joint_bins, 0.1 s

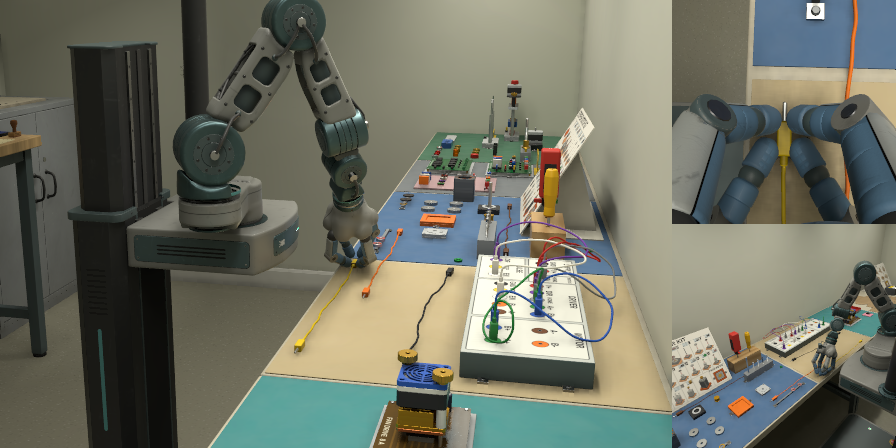R joints 81 -111 28 137 -28 -1 77, 289 136 23, -2 53 -85, 72 -58 -38, 16, tips 0 -16 157, 16 0 158, 0 19 155, -19 0 156. Torso joints 557. Base. Camera 618 -1551 525, -21 95 -24, 98 22 1

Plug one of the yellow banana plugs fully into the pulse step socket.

128 128 128 127 128 128 128 25 128 129 128 127 128 128 128 128 128 128 128 128 128 128 128 128
